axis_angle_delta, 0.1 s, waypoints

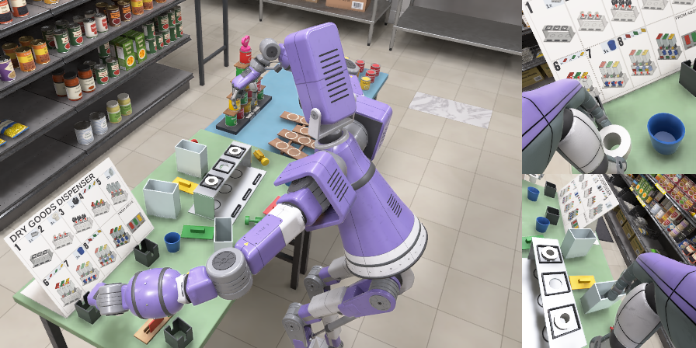R 518 -243 311, 0 0 -100, 64 77 0, 35, tips 15 12 124, 15 81 125, 6 44 74, -10 40 66. L 481 561 89, -2 -31 -95, -100 5 1, 24, tips 15 -19 124, 16 -73 125, 6 -44 67, -10 -41 59. Base. Camera -241 1123 1248, 34 -69 -63, -89 -46 3

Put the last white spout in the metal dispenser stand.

right position: 0.0 0.1 -0.1; rotation: -0.41 -0.91 -0.02 0.1; gripper: 3.5; thumb: 0.0 -0.1 0.0; index: 0.0 0.0 0.0; middle: 0.0 0.0 0.0; ring: 0.0 0.0 -0.1
left position: -0.2 -3.3 5.4; rotation: 0.04 0.29 -0.96 4.2; gripper: 1.1; thumb: 0.1 -1.3 -0.2; index: 0.1 1.4 -0.3; middle: 0.0 0.0 -0.4; ring: 0.0 0.0 -0.2
base: 0.1 0.0 0.0
